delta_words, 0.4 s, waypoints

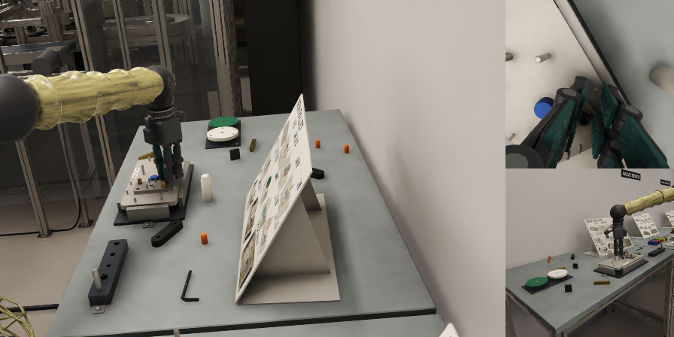R -258 599 1315, 0 100 0, 69 0 -73, 16. Base. Camera 672, -3 42 91, 100 8 0

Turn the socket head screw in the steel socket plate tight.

R left 14 away 6 ccw 48 B500500500
